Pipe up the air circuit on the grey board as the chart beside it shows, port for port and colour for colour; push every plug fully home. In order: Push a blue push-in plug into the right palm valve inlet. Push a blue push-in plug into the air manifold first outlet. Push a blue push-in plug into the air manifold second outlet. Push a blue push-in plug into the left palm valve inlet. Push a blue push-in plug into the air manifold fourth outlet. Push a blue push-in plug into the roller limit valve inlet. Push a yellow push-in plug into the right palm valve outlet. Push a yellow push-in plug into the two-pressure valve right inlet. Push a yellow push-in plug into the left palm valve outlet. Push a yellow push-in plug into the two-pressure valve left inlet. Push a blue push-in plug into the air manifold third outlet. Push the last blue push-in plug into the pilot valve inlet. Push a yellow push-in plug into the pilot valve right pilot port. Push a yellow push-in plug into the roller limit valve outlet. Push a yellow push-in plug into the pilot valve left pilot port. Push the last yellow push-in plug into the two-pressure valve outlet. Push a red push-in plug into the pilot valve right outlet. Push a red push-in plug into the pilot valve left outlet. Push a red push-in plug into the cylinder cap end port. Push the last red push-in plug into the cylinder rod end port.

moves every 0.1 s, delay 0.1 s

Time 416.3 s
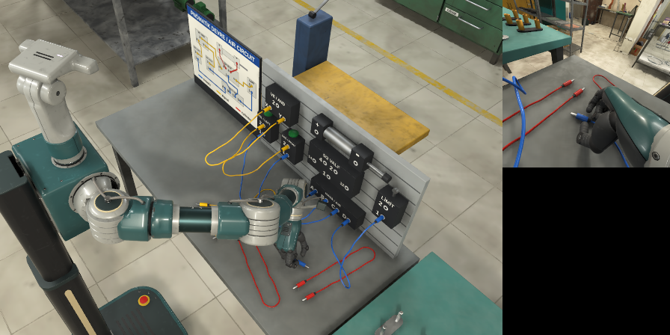C548 R537810443536590476444500417010t517529607i518565608m506544574r490541566l479539560e502724418

R499503497
R499504499
R499505500
R499505501
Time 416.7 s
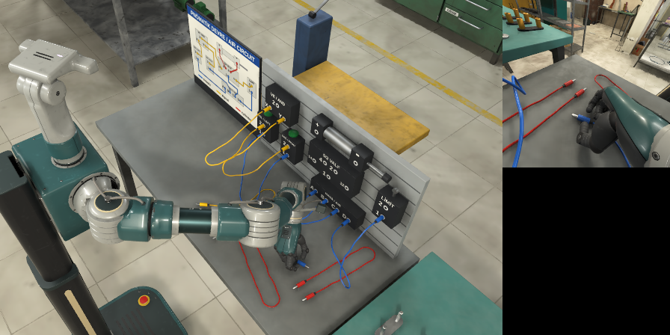C548 R537812442537590476444501417010t517529607i518565608m506544574r490541566l479539560e502724418

R499505500
R499505500
R498505500
R499499500
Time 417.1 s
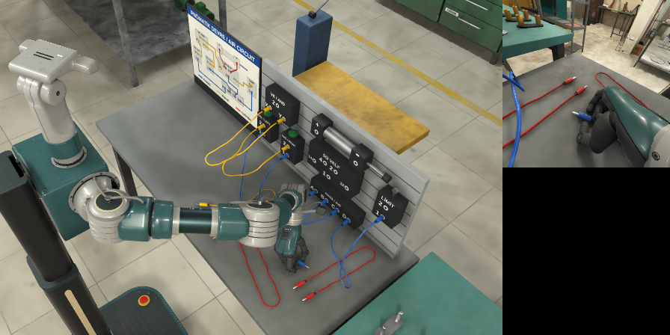C548 R537814442537590476444500417010t518529606i518565607m506544574r490541566l479539560e502726419

hold
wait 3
Ri499501500
Rt500502500i500498500
R498502500t500505500i501495500
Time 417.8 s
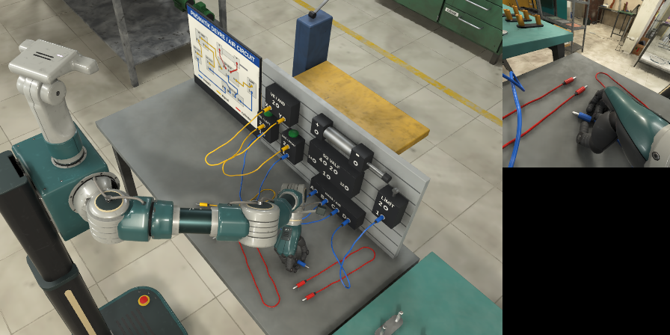C548 R537814442537590476444501417010t518529606i518565608m506544574r490541566l479539560e502726418

R498504500499500501500
R498507500i500495500
R499507500i500496500
Ri500496501
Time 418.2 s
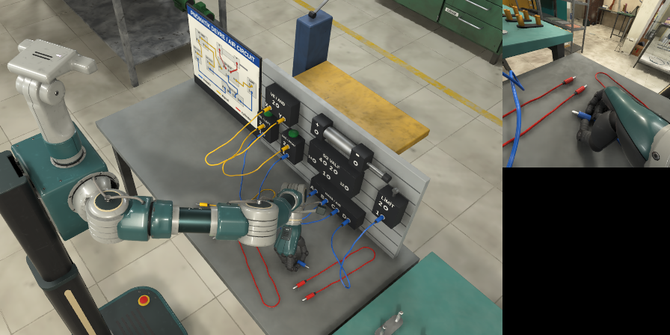C548 R537814442536590475444500417003t519533606i519559607m506544574r490541566l479539560e502726419

Rt498500501i499501501
Rt499500500i500499500m500500499r500500499
Rt499503499i501497499m500500497r500500497l501500498
Rt499505498i501495498
Rm500500497r500500497l501501497
